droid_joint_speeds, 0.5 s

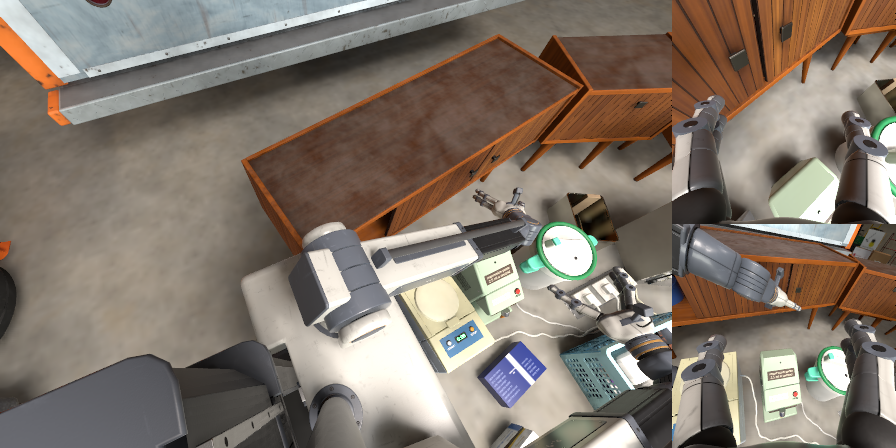R joints 7 72 120 73 -75 -27, 627 -16 633, 27 90 -35, 95 -21 21, 126, tips 0 -75 146, 12 74 147, -12 74 147. L joints -1 64 193 116 45 2, 727 314 472, 51 63 -59, 77 -63 0, 126, tips 0 75 146, 12 -73 147, -12 -74 147. Torso joints 374. Camera -13 58 1325, 19 42 -89, 91 -41 0

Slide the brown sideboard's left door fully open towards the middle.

[0.00, 0.00, 0.001, 0.00, 0.00, 0.00, 0.00, 0.000, 0.000, 0.000, 0.000, 0.000, 0.000, 0.000, 0.000, 0.000, -0.05, 0.01, -0.008, 0.01, 0.04, 0.01, 0.00, 0.000, 0.000, 0.000, 0.000, 0.000, 0.000, 0.000, 0.000, 0.000, 0.000]
